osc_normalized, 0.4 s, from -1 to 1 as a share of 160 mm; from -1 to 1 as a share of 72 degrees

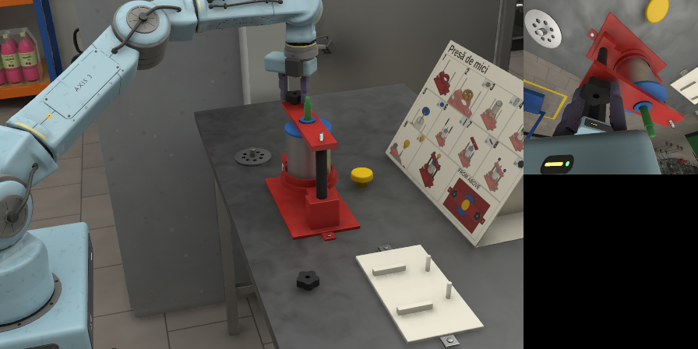R 651 330 205, 0 0 -100, 75 -67 0, 36. Base. Camera 309 -951 736, 17 87 -47, 97 -22 -5

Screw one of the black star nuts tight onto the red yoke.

[0.000, 0.000, 0.006, -0.003, -0.007, -0.003, -0.40, 0.000, 0.000, 0.000]
